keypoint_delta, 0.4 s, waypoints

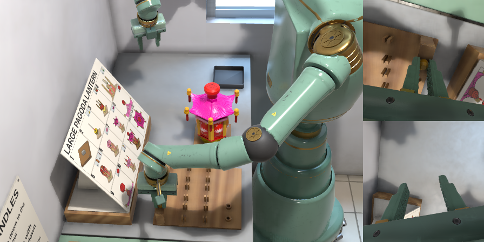R -164 956 1372, -8 96 26, 96 0 29, 50. L -123 1151 828, -1 100 1, -100 -1 8, 13. Base. Camera 1220, -4 70 71, 100 5 0

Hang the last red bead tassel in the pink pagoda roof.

R500500500 L502442508512500499486500501 B500500500
